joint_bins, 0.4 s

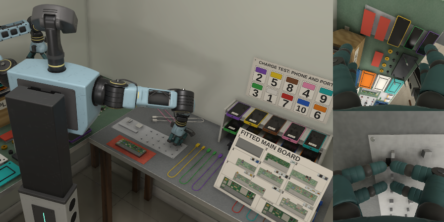R joints 74 67 -113 80 -85 49 31, 438 -432 850, 3 8 -100, -94 35 0, 3, tips 19 -10 109, 19 10 110, -19 10 109, -19 -10 109. L joints 116 73 -102 113 102 -99 130, 418 319 1177, 0 0 -100, 0 -100 0, 112, tips 19 66 131, 19 -66 131, -19 -66 131, -19 66 131. Torso joints 819. Base. Camera -1015 -670 1982, 83 18 -53, 25 -96 7

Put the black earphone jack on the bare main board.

127 127 128 127 129 128 127 0 128 132 128 128 124 128 128 124 128 128 132 128 128 128 128 128 128 128 128 255 128 128 128 128 128 128 128 128 128 128 128 128 128 128 128 128
